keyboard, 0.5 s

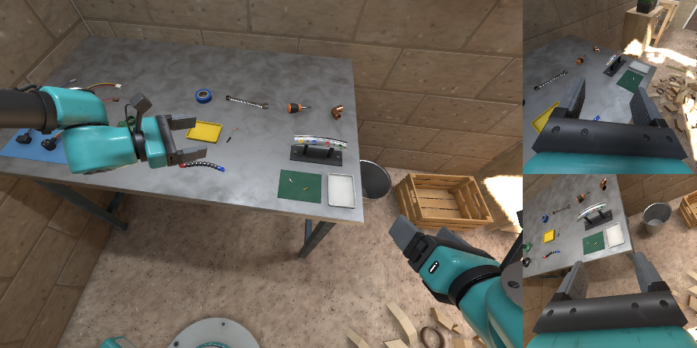R 267 382 106, -2 61 79, 95 25 -17, 73. L -144 405 329, 88 26 40, 38 15 -91, 72. Camera 641, 0 87 50, 100 0 0

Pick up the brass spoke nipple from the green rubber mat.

R> d6 f37 w63 q18 j7 x47 L> d81 f41 s9 k4 j2 x46
